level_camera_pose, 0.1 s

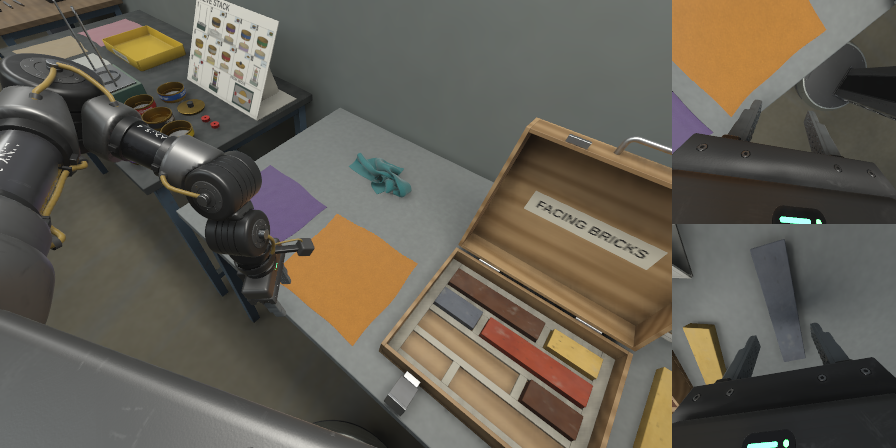R 826 615 61, 0 100 0, 89 0 -45, 71. L -108 588 284, 19 98 -2, -5 -2 -100, 60. Base. Head 17 52. Camera 707, 0 78 62, 100 0 0
R706654265500600500589500455071 L473647321519598498495498400060 B500500500 E500500

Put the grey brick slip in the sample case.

R706655265 E499500
